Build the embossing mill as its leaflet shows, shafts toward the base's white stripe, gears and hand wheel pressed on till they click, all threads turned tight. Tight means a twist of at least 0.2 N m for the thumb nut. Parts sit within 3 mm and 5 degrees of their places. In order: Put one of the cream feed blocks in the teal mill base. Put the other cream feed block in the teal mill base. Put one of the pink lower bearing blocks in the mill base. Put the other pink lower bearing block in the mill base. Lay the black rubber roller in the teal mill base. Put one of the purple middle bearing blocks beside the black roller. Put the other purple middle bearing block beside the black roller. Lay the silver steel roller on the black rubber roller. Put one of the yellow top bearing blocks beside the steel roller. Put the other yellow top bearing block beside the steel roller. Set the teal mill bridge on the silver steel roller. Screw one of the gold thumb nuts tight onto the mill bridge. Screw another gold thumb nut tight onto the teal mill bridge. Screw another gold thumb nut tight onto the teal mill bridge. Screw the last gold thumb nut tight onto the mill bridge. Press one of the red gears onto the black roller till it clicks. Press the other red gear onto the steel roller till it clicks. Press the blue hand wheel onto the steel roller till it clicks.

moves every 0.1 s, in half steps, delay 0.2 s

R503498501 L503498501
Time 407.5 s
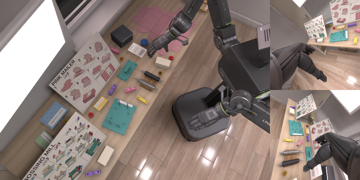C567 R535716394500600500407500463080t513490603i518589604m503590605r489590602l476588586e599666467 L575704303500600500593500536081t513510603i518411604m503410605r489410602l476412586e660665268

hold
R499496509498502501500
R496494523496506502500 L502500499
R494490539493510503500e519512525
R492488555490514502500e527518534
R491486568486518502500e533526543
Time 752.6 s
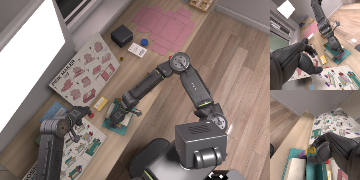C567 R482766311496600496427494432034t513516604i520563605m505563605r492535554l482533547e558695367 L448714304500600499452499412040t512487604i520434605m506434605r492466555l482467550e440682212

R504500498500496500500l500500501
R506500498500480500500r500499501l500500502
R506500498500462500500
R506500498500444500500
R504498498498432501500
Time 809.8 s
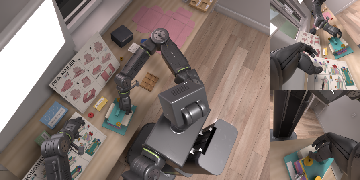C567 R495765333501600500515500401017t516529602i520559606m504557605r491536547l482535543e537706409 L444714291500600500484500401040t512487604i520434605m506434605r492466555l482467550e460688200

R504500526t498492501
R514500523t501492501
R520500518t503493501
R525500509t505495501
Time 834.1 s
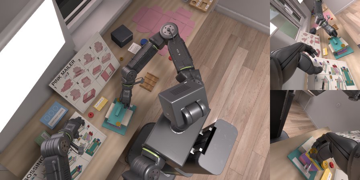C567 R496767341500600493485493401015t511525604i518552606m503554605r492536547l482535542e549700413 L444714291500600500484500401040t512487604i520434605m506434605r492466555l482467550e460688200

hold
hold
Rt509531485i499481493
R502500499500500500500
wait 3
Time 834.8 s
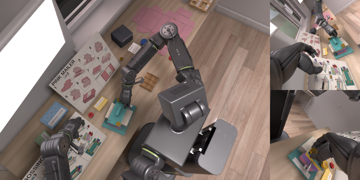C567 R496767341500600493486493401015t511525604i518552606m503554605r492536547l482535542e549700413 L444714291500600500484500401040t512487604i520434605m506434605r492466555l482467550e460688200

Rt508526489i499485494m501487494
Rt503510497i500494498m501495498
Rt500499500i500501500m500501500
Rt500499500i499502500
Rt501499500i499502500m500502500
Rt501499500i499502500m500502500
Rt501495500i499505500m500505500r500500501l500500501
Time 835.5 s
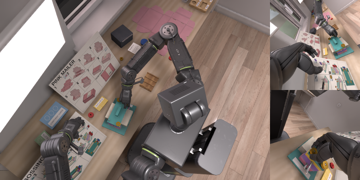C567 R496767341500600493486493401019t510522604i518554606m502555605r492536547l482535542e549700413 L444714291500600500484500401040t512487604i520434605m506434605r492466555l482467550e460688200

Rt502492500i500510499m501509500l501498502
Rt502494500i502508499m502507500r500498505l501498504
Rt501498500i502503499m502502500r500499503l500499503
Rt501500500i502500500m502499500l500499505
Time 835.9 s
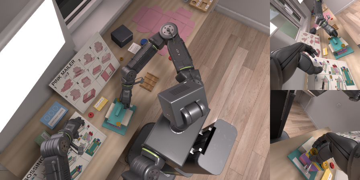C567 R496767341500600493486493401030t511518604i517560606m502561605r492536548l482534543e549700413 L444714291500600500484500401040t512487604i520434605m506434605r492466555l482467550e460688200

Rr500499503
hold
Rr500499503
hold
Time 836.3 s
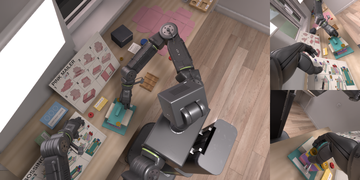C567 R496767341500600493485493401035t512515604i520563605m505563605r492534552l482532549e549700413 L444714291500600500484500401040t512487604i520434605m506434605r492466555l482467550e460688200

hold
R500498500501490502500r500500501
R496498502501476502500l500500501
R496498502501456502500
R498498501501444502500
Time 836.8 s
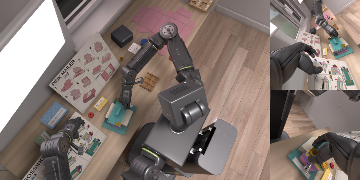C567 R496767341500600493487493401035t513515604i520563605m505563605r492533555l482532549e548701413 L444714291500600500484500401040t512487604i520434605m506434605r492466555l482467550e460688200

R499498498501436502500e446512479
R501498497500436500500
R502500499500446500500
R502500499500458500500
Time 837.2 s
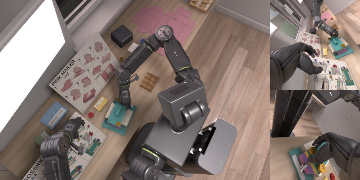C567 R495766341501600494518494402035t513515604i520563605m505563605r492533555l482532550e542703411 L444714291500600500484500401040t512487604i520434605m506434605r492466555l482467550e460688200

R503500501500474500500
hold
hold
hold
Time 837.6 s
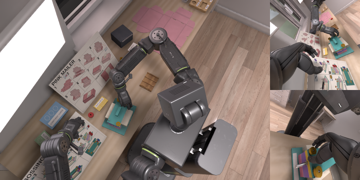C567 R495766341503600494545494411035t513515604i520563605m505563605r492533555l482532550e535705408 L444714291500600500484500401040t512487604i520434605m506434605r492466555l482467550e460688200

Rt500502500i500497500m500498500
R502498499t500505500i500495500m500495500
Ri500495500
Rt500504500i500495500m500495500
Rt500503500i500495500m500495500
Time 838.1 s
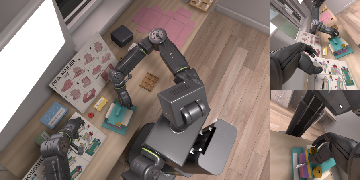C567 R495766341503600494546493411030t513517604i520560605m505561605r492533555l482532550e535705408 L444714291500600500484500401040t512487604i520434605m506434605r492466555l482467550e460688200

Rt500503500i500495500m500495500
Rt500503500i500495500m500495500
Rt500499500i500499500m500499500
Rt501513496i499493497m500494497r500501499l501501499
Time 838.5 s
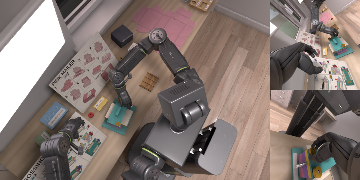C567 R495766341503600494546493411020t513521604i520555606m505555605r492533555l482532550e535705408 L444714291500600500484500401040t512487604i520434605m506434605r492466555l482467550e460688200

Rt503527490i498487495m499488494r500500498l501500498
Rt504535483i497482492m499483491r500500497l501500498
Ri497482493l500500498
Rt505533484i496480492m500483492r500500498l500500498
Rr500500498l500500498
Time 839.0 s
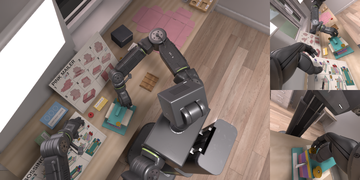C567 R495766341503600494546493411015t512525603i520554605m504553604r492533553l483533548e535705408 L444714291500600500484500401040t512487604i520434605m506434605r492466555l482467550e460688200

Rr500500498l501500498
hold
Rt506534483r500500498l500501498
hold
R503500501500502500500
R503500501500514500500r500501499l500501499
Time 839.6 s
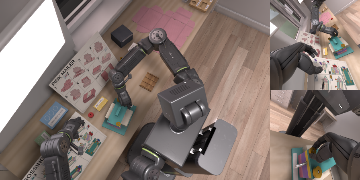C567 R495766341503600494546494411016t512524604i516554605m506553605r492533550l482533545e535705408 L444714291500600500484500401040t512487604i520434605m506434605r492466555l482467550e460688200

R503500501500526500500e522492511
R503498501500536500500
R503498501500538500500m498483491r499501499l500501499
R503500501500540500500
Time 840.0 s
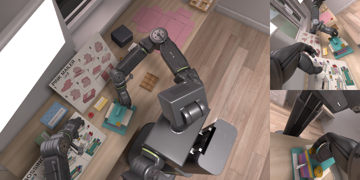C567 R495766341502600494537494407016t510524604i516554605m506553605r492534548l482534544e536704409 L444714291500600500484500401040t512487604i520434605m506434605r492466555l482467550e460688200

R503500501498538501500
R501498502498526501500t511534483i500481492m497481490r500501499
hold
hold
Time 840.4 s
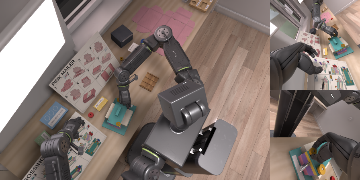C567 R495766341501600493515493401015t506525603i517553605m507553605r491535548l482535543e542703411 L444714291500600500484500401040t512487604i520434605m506434605r492466555l482467550e460688200

R502498499500502500500t514533483m503487493
Rm504491496
hold
R504498500500502500500m502489494
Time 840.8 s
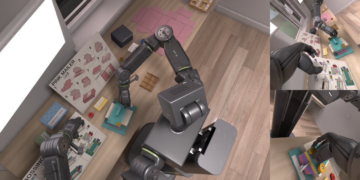C567 R495766341501600493512493401012t508526603i520553605m501549604r492536547l482535543e543703412 L444714291500600500484500401040t512487604i520434605m506434605r492466555l482467550e460688200

R506500500500512500500
R506500500500520500500e512490504
R506498498500518500500
hold
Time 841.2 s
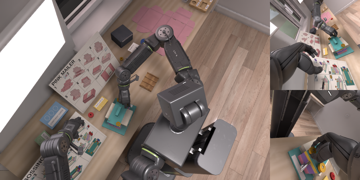C567 R494766341501600493508493401013t508526603i520554605m503550604r492536547l482535543e544703412 L444714291500600500484500401040t512487604i520434605m506434605r492466555l482467550e460688200

Rt514532483i497479491m502487493
hold
hold
R504498500t513533483m499486493
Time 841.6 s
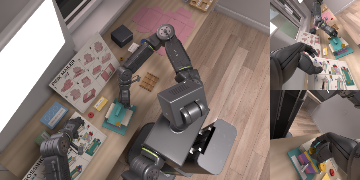C567 R494766341500600493502493400011t508526603i526551605m504550604r492536547l482535543e545702412 L443714291500600500484500401040t512487604i520434605m506434605r492466555l482467550e460688200

R506498500
Rt514533482i489481491m500488493
Ri489480490m502492495
Rt513529486i490480490m502493496
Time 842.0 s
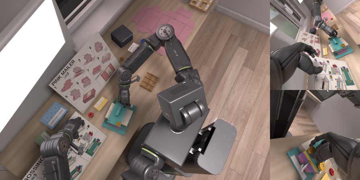C567 R494766341500600493502493400009t510526603i527550604m502547603r492536547l482535543e545702412 L444714291500600500484500401040t512487604i520434605m506434605r492466555l482467550e460688200

Rt505513496i497490497m500496498
Rt499500500i503496499m499499500
Rt499499500i505497499m498500500
Rt500499499i502500499m499501500
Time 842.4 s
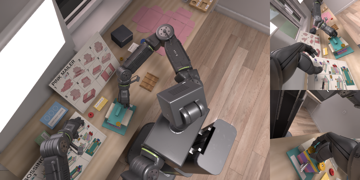C567 R494766341500600493502493400013t510525604i523554605m504548603r492536547l482535543e545702412 L444714291500600500484500401040t512487604i520434605m506434605r492466555l482467550e460688200

Rt501499499i502501499m499502499
Rt502498500i500505500m500506500r500500501l500500501
Rt503492501i498509501m500513501r500499503l500498502
Rt504492502i496508501m502513502l501498505
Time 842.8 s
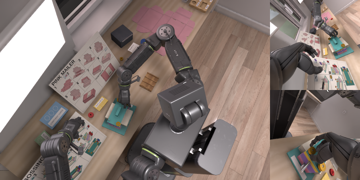C567 R494766341500600493502493400017t509522603i527554604m502550603r492536547l482535543e545702412 L444714291500600500484500401040t512487604i520434605m506434605r492466555l482467550e460688200

Rt503495501i495505500m502508501r500499505l500499503
Rt501499500i496502500m503502500r500499504
Rt500501500i497501500m502500500r500500503l500500501
Rr500500502
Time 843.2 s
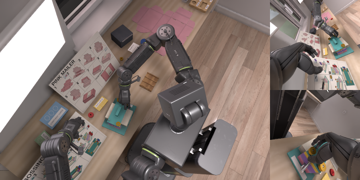C567 R494766341500600493502493400035t513515605i523562605m504563605r492534552l482534547e545702412 L444714291500600500484500401040t512487604i520434605m506434605r492466555l482467550e460688200

Ri499500500r500500502l500500501
Rl500500501
Rl500500501
Rl501499502
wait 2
R504486500501496502500
R504472500501490502500
R504472500500478500500
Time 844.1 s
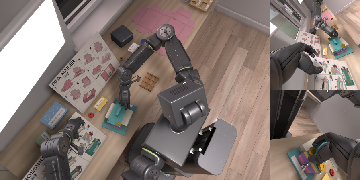C567 R494766341500600493502493400034t513515605i520563605m505563605r492534555l482533550e545702412 L444714291500600500484500401040t512487604i520434605m506434605r492466555l482467550e460688200

R504482500500466500500
R503494501500456500500
R500498500500452500500e458502482
R502498499500454500500
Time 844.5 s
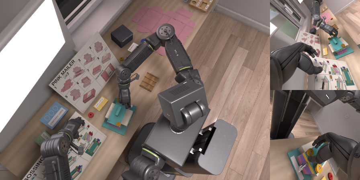C567 R495763341501600493513493401034t513515605i520563605m505563605r492534555l482533550e544701412 L444714291500600500484500401040t512487604i520434605m506434605r492466555l482467550e460688200

R502498499500460500500
R502498499500472500500
hold
hold
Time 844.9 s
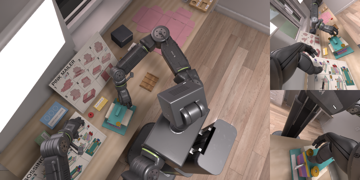C567 R495762341502600494540493409034t513515605i520563605m505563605r492534555l482533550e537702409 L444714291500600500484500401040t512487604i520434605m506434605r492466555l482467550e460688200

hold
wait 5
R503506501503500501500
R503516501503502501500
R504522500
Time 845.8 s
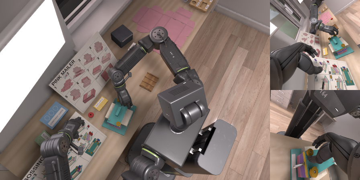C567 R495762341503600494546493411034t513515605i520563605m505563605r492534555l482533550e535702408 L444714291500600500484500401040t512487604i520434605m506434605r492466555l482467550e460688200

R504522500
hold
hold
hold
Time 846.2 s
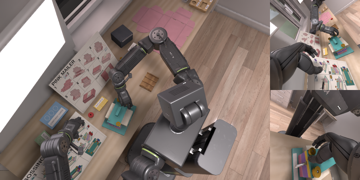C567 R495766341503600495545494411034t513515605i520563605m505563605r492534555l482533550e535704408 L444714291500600500484500401040t512487604i520434605m506434605r492466555l482467550e460688200

hold
Rt500505500i500496500m500496500
hold
Rt500505500i500495500m500496500
Rt500505500i500496500m500496500
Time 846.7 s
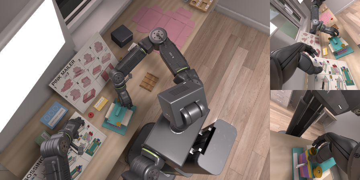C567 R495766341502600495545494411030t513518605i520561605m505561605r492534555l482533550e535704408 L444714291500600500484500401040t512487604i520434605m506434605r492466555l482467550e460688200

Rt500505500i500496500m500496500
Rt500505500i500496500m500496500
Rt500499500i500495500m500501500
Rt500507498i499497499m500497499
Rt502522492i498491497m500490496r500500498l500501498
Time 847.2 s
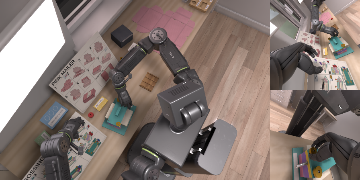C567 R495766341502600495545494411021t513522605i520555606m505556605r492534555l482533550e535704408 L444714291500600500484500401040t512487604i520434605m506434605r492466555l482467550e460688200

Rt503529489i498488496m499487495l500500498
Ri498488496r500500497l501500498
R502500499t504527489i498487495m499488495l501500498
Ri498486495m500488495r500500498
Rt505528488m500487495r500500498l500500498
Rt505529487r500500498l500500498
Ri498485495m500487494r500500498
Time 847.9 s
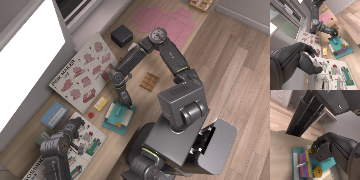C567 R495766341502600495545494411016t512525604i520554605m505554605r492534552l483533547e535704408 L444714291500600500484500401040t512487604i520434605m506434605r492466555l482467550e460688200

Rt505531485i498484494m500486493r500500498l500501498
Rt505533484i497483494m500485493r500501498
R502500499500506500500t505533483i497482493
R502500499500518500500t506534483m500484493r500501499l500501499
R502500499500530500500t506535481m499484492
R502500499500538500500t506535482r499501499e527492513
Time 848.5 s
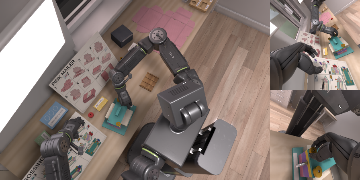C567 R495766341502600495544494411016t512526604i520554605m505554605r492534548l482534544e535704408 L444714291500600500484500401040t512487604i520434605m506434605r492466555l482467550e460688200

R502500499500540500500
R504500498500540500500
R502500499498532501500
Rt512534482m501483492r500501499
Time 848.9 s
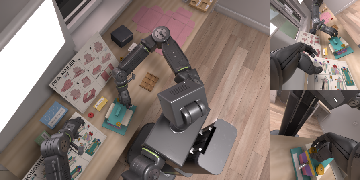C567 R495766341502600495525495403015t509526604i522554605m503554605r491535547l482535543e540703410 L444714291500600500484500401040t512487604i520434605m506434605r492466555l482467550e460688200

hold
hold
R501500497502512499500
R501500497502522499500t514534481i495483492
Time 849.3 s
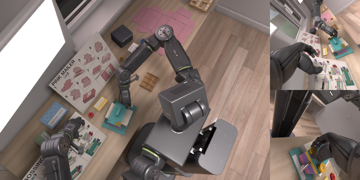C567 R495766341501600494512494401014t507527604i522553605m505555605r491536547l482535543e543703412 L444714291500600500484500401040t512487604i520434605m506434605r492466555l482467550e460688200

R501500497501520502500
hold
Rt517535481i497483493m499482491
R498498501500502500500
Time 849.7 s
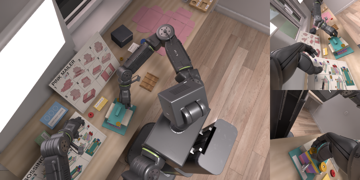C567 R495767341500600494503494400015t506526603i520553604m505555605r491536547l482535543e545702412 L444714291500600500484500401040t512487604i520434605m506434605r492466555l482467550e460688200

hold
Rt518536481m501483492
R502500499
Ri498480491m501486493
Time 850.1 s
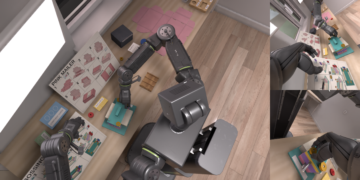C567 R495766341500600494502494400014t507526603i519554605m503553604r491536547l482535543e545702412 L444714291500600500484500401040t512487604i520434605m506434605r492466555l482467550e460688200

R504500500500508500500
R506500500500518500500e512490504
R508498499500520500500t515535481i494479491
R508498499500514500500
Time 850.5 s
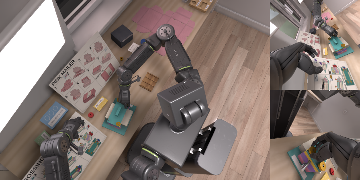C567 R494767341500600494501494400014t510527604i523554605m505552604r491536547l482535543e545702412 L444714291500600500484500401040t512487604i520434605m506434605r492466555l482467550e460688200

Rt516535480i493478490
hold
hold
Rt507534481
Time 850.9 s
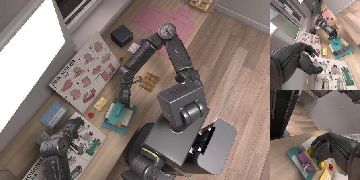C567 R494767341499600494492494400014t514526604i523554605m504552604r491536547l482535543e547701413 L444714291500600500484500401040t512487604i520434605m506434605r492466555l482467550e460688200

R502498499500500500500
hold
hold
hold
R502500499500500500500t505534482i493478490
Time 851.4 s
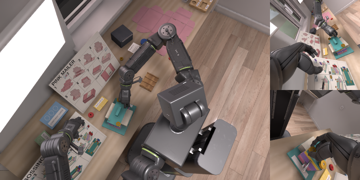C567 R494766341499600495493494400014t518526604i524553605m504552604r491536547l482535543e547701413 L444714291500600500484500401040t512487604i520434605m506434605r492466555l482467550e460688200

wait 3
Rt504525489i495484494m500491496
Rt501508498i498495499m500497499
Rt500499500i501500500m500501500
Rt501499500i501501500
Rt501499500i500502500m500502500
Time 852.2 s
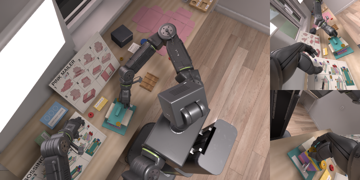C567 R494766341499600495493495400016t516525604i521555605m504553604r491536547l482535543e547701413 L444714291500600500484500401040t512487604i520434605m506434605r492466555l482467550e460688200

Rt501499500i500502500m500502500
Rt499493499i499506499m500507500r500500501l500500501
Rt497490500i499508500m501508501r500499503l500499503
Rt497493500i498506500m501506501r500497504
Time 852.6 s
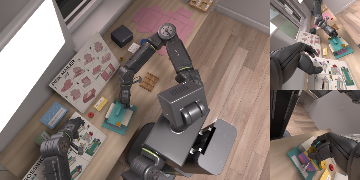C567 R494767341499600495493494400021t517523605i523558605m504555604r491536547l482535543e547701413 L444714291500600500484500401040t512487604i520434605m506434605r492466555l482467550e460688200

Rt497498500i498501500r500498505l500499504
Ri499498500m501501500r500500503
Rt499501500r500500503l500500502
Rl500500501
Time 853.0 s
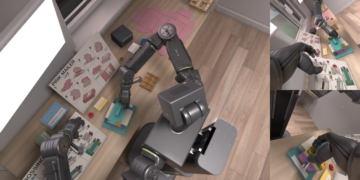C567 R494767341499600495493494400035t514515604i520564605m505562605r491534552l482534547e547701413 L444714291500600500484500401040t512487604i520434605m506434605r492466555l482467550e460688200

Rr500500502l501500501
Rr500500502
Rl500500501
R502494499l500500501
R504482498500496500500
R506470500500488500500
R504474500500474500500
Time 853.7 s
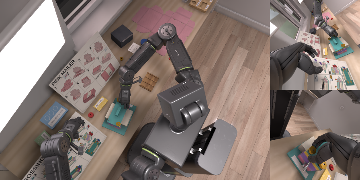C567 R494766341499600495493494400034t513516604i520562605m505563605r492534556l482533549e547701413 L444714291500600500484500401040t512487604i520434605m506434605r492466555l482467550e460688200

R502486499500462500500l500499500
R502496499499454498500
R502500499499452498500e459508484
R502500499500452500500
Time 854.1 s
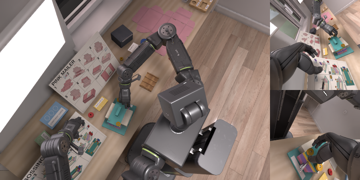C567 R495762341500600495506495400034t513516604i520562605m505563605r492534556l482533550e545700412 L444714291500600500484500401040t512487604i520434605m506434605r492466555l482467550e460688200

R502498499500452500500
R502498499500452500500
R502498499500452500500
R502500499500456500500e461498479
